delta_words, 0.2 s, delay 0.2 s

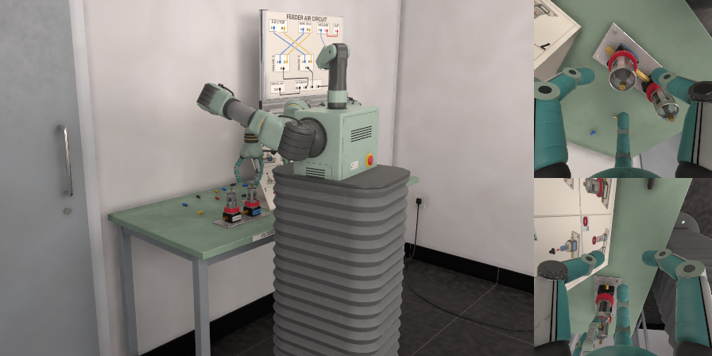R 107 458 2100, 0 100 0, 40 0 -92, 53, tips 0 -34 147, 30 17 147, -30 17 146. L -61 476 1970, 0 100 0, 42 0 -91, 78, tips 0 47 147, 40 -24 146, -41 -23 147. Base. Camera 632, 0 23 97, 100 0 0

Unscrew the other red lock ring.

R right 0 open 1t500500500i500500500m499500501 L down 46 close 10t500496500i498502500m504501500 B500500500
